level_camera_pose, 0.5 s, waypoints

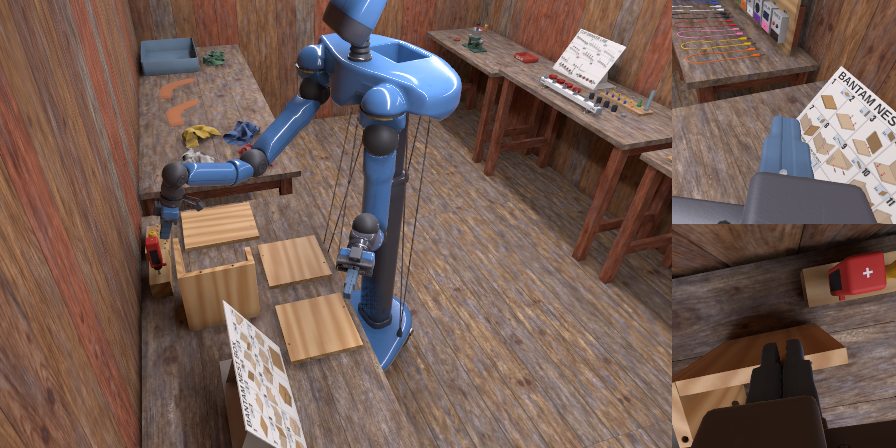R -532 985 1265, -30 95 -5, -29 -4 96, 6. L 45 914 936, -24 27 -93, -97 0 25, 0. Base. Camera 1300, 1 60 80, 100 -2 0
R367746566470595495471496596006 L511729484476527407403500525000 B500500500

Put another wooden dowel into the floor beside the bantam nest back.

R393746546474596492469499595000
